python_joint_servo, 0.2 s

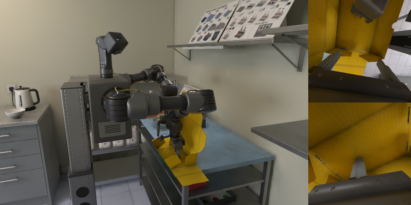R joints 90 4 -117 112 -64 -21 -151, 427 -44 865, 18 6 -98, 22 97 10, 0. L joints 101 19 -115 116 -58 9 -87, 409 104 944, -16 -13 -98, -99 5 16, 109. Torso joints 775. Base. Camera -37 -1055 1479, 29 92 -25, 95 -30 -1
right.servo_j([1.571, 0.073, -2.038, 1.959, -1.121, -0.361, -2.635])
right.gripper.move(0.000)
left.servo_j([1.757, 0.337, -2.004, 2.025, -1.013, 0.156, -1.517])
left.gripper.move(0.109)
torso.move(0.775)
base.move(0.000, 0.000, 0.000)

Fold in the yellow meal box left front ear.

right.servo_j([1.549, 0.074, -2.049, 1.935, -1.105, -0.368, -2.657])
left.servo_j([1.739, 0.335, -2.012, 2.060, -1.008, 0.078, -1.488])
left.gripper.move(0.110)
torso.move(0.774)
